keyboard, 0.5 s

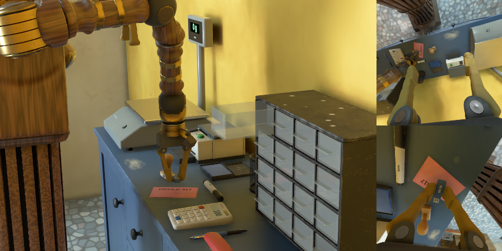R -54 586 1618, 0 100 0, -95 0 -31, 17. L -174 231 1787, 0 100 0, -31 0 95, 100. Camera 639, -1 27 96, 100 3 0

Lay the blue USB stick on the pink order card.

R> f26 z12
